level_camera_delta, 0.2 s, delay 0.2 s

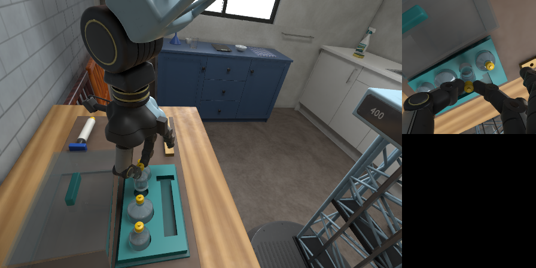R -89 354 341, 3 100 9, 31 -9 95, 10, tips 0 -18 175, 30 95 177, 0 15 177, -30 98 176. Camera 486, 8 59 81, 99 -14 0

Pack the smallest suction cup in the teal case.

R500507500499499500490t500519492i500500500m500471485r500500500
